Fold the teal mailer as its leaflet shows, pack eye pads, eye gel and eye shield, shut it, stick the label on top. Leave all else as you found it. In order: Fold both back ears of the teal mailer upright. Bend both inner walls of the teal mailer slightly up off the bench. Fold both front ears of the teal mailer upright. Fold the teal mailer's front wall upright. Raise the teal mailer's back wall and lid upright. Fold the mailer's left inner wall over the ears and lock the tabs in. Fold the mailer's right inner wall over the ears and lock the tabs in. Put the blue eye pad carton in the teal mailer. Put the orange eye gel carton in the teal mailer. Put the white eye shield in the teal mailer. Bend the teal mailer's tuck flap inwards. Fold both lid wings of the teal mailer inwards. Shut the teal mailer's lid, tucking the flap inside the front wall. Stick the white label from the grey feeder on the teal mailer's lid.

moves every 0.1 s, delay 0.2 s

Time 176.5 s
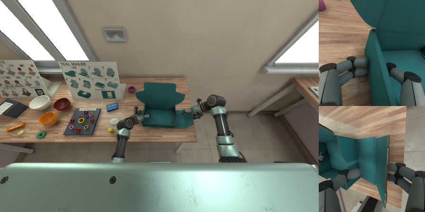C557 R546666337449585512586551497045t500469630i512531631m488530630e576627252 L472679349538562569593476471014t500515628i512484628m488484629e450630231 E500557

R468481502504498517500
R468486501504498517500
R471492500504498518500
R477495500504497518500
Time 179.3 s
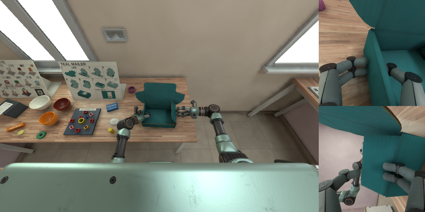C557 R526657338402517509518597516043t500469630i512530631m488528630e576626257 L472680349538562569593476471015t500516628i512484628m488484629e450629231 E500557

R496512504505504484500m500503501
R495513503506504483500
R496511501504503487500
R498506500502502493500m500499500
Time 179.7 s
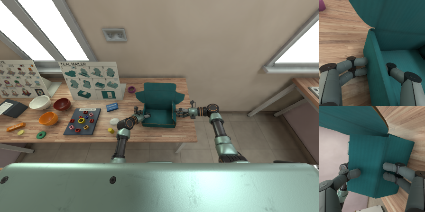C557 R526663339408536514539590520045t500469630i512530630m488531631e574627253 L472680349538562569593476471014t500515628i512484628m488484629e450629231 E500557

Rt500501500
hold
Rm500499499
R498503500502501497500
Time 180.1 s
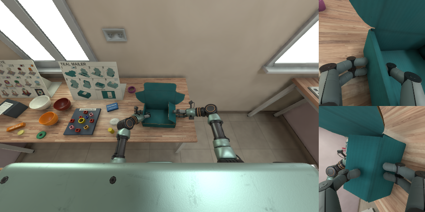C557 R525666340412544518547586522045t500468629i512530630m488531631e573628251 L472680349538562569593476471014t500515628i512484628m488484629e450629231 E500557

R496509500504503490500
R495514500505505485500t500502500
R496516500505505484500
R496516501504506483500t500503500
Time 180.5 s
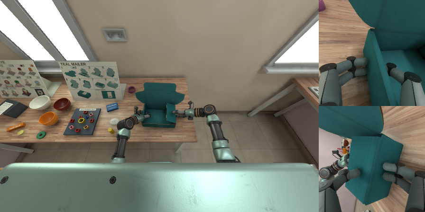C557 R524669340418553523557579523045t500467630i512530630m488530630e570629248 L472680349538562569593476471014t500515628i512484628m488484629e450630231 E500557

R496514502504506483500
R497510501503505487500t500503500
hold
hold
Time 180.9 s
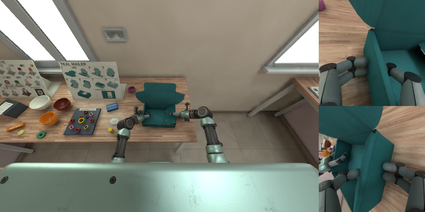C557 R524675341433567532574563522044t500469630i512530630m488530630e562630243 L472680349538562569593476471014t500515628i512484628m488484629e450630231 E500557

hold
hold
R499500500 Lt500501500
R499502501500501497500m500495500
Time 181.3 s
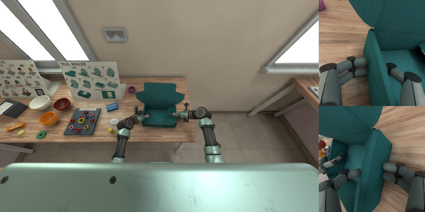C557 R524675341435568533575562522043t500469630i512530630m488530630e562630243 L472680349538562569593476471014t500515628i512484628m488484629e450629231 E500557

R498506502501503491500t500501500
R498509503501505487500m500495500
R498510502500507485500t500506498i500496499m500498499
R500509502500507485500t500513495i500490497m500494497 Lt500499500
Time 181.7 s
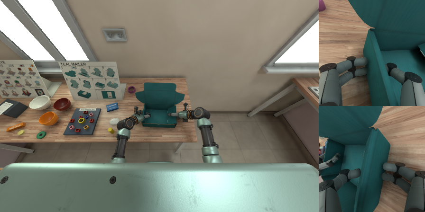C557 R524677342444575536583553519042t500469630i512530630m488526630e556630242 L472680349538562569593476471015t500516628i512484628m488484629e450630231 E500557

R501507501500506487500t500518493i500486495m500489495 L501505499503501499500
R503506501499505490500 L501505499503503498500
R503505501500503493500t500511496i500490497m500489497 L500505498503505497500
R504504502500501496500t500510497 L500505498502506496500
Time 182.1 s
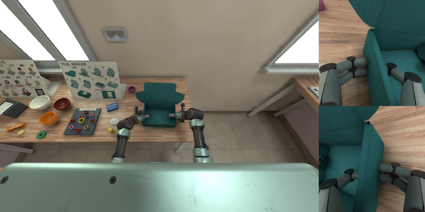C557 R524681342462584539592537511021t500481625i512520627m488520627e546630240 L473680349539561569592475469015t500516628i512483628m488483629e450630231 E500557

R504502502t500510497i500492498m500491498 L500505498502507495500
R504501502t500511497i500492498m500491498 L500504499503508495500i500502501m500502500
R504500502t500512497i500492499m500491498 L500505499503507496500m500503499
R504500502t500513495i500492498m500491497 L499505499503506496500m500504499
